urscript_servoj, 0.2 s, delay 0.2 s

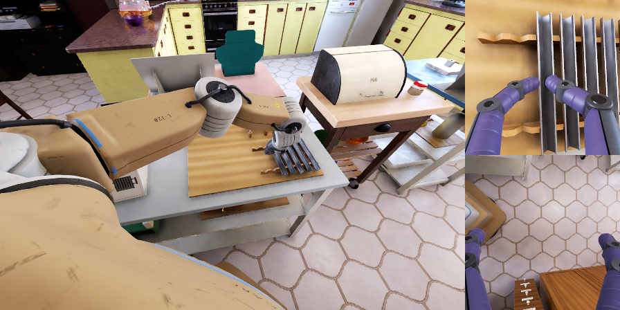R joints 37 127 15 138 -69 47 -162, 247 -378 433, 42 11 -90, 64 -74 21, 126, tips 0 -74 146, 0 74 147. L joints 82 -1 -112 43 -58 -19 -84, 592 179 67, 47 20 -86, 69 -69 22, 6, tips 0 12 146, 0 -11 146. Torso joints 544. Base. Head 34 49. Camera 82 42 611, 54 37 -75, 56 -83 0
servoj([0.6494, 2.2212, 0.2671, 2.4009, -1.1985, 0.8267, -2.8319]) # right
rq_move(0) # right
set_thumb([0.000, -0.074, 0.146]) # right
set_index([0.000, 0.074, 0.147]) # right
servoj([1.4393, -0.0255, -1.9593, 0.7575, -1.0170, -0.3360, -1.4718]) # left
rq_move(243) # left
set_thumb([0.000, 0.012, 0.146]) # left
set_index([0.000, -0.011, 0.146]) # left
set_torso([0.544])
set_base([0.000, 0.000, 0.0000])
set_head([0.5996, 0.8502])

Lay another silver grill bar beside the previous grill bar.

servoj([1.3911, -0.0574, -1.9825, 0.6758, -0.9685, -0.3216, -1.5046]) # left
rq_move(244) # left
set_thumb([0.000, 0.011, 0.145]) # left
set_index([0.000, -0.010, 0.146]) # left
